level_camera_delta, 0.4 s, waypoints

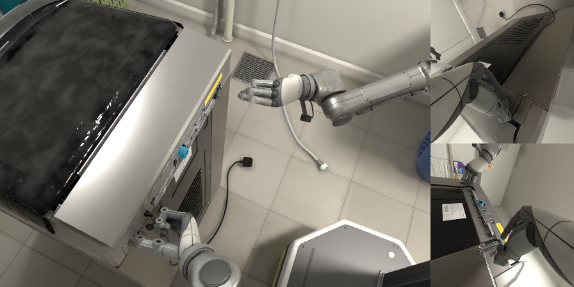R 75 728 502, -97 17 19, -26 -71 -66, 5, tips 17 35 122, 18 66 124, 7 47 80, -11 43 71. L -130 727 171, -93 26 27, -38 -61 -69, 5, tips 17 -35 123, 19 -66 124, 7 -46 80, -11 -43 71. Base. Camera 718, 2 89 45, 100 -2 0

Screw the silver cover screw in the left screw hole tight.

R500500500500500500501t500500500i500499500m500500500r500500499 L495499502499501501499t500500500i500500500m500500500r500500500
